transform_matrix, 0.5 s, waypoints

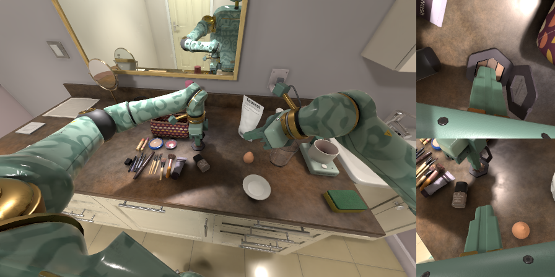R 507 82 177, 17 70 -69, 97 -23 0, 0. L 534 282 28, 0 -1 -100, 88 47 0, 0. Camera 170 39 471, 64 34 -69, 47 -88 0
right matrix: 0.162 0.972 0.169 0.507 0.674 -0.234 0.700 0.082 0.720 0.001 -0.694 0.177; gripper: 0.000
left matrix: -0.471 0.882 -0.001 0.534 0.882 0.471 -0.008 0.282 -0.007 -0.005 -1.000 0.028; gripper: 0.000

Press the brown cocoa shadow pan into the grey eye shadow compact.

right matrix: 0.162 0.972 0.169 0.507 0.674 -0.235 0.700 0.082 0.720 0.001 -0.694 0.177
left matrix: -0.471 0.882 -0.001 0.533 0.882 0.471 -0.008 0.282 -0.007 -0.005 -1.000 0.015
